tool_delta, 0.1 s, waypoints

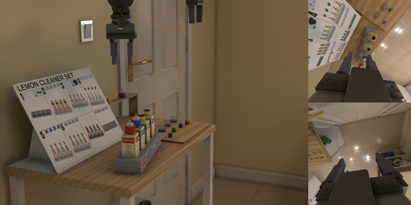R 203 96 2367, 0 100 0, 43 0 90, 94. L -109 193 1578, 0 100 0, 100 0 -9, 44. Base. Camera 505, 0 21 98, 100 1 0

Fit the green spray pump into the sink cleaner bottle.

R500500501500500500500 L609447498500500495500 B500500500
